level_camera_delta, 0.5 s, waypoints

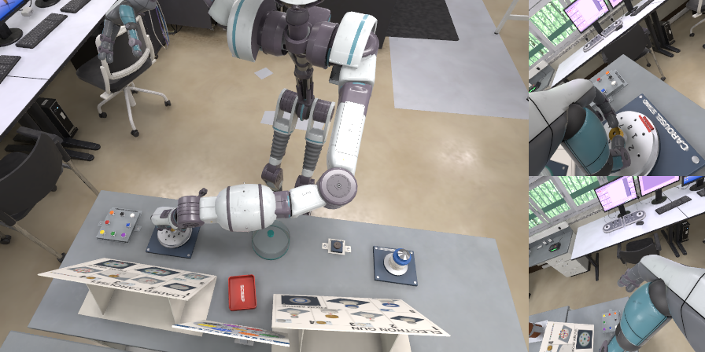R -409 510 798, -10 64 -76, -86 33 39, 119, tips 21 -14 152, 30 130 154, 6 130 155. L -358 1057 531, -6 100 1, 97 6 -24, 7, tips 28 -39 133, 29 -76 135, 9 -56 79. Camera 1104, -2 81 59, 100 2 0

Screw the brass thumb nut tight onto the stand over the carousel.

R500500501t500500500m500500500 L500500500500501500503t500502500i498498500m500500500
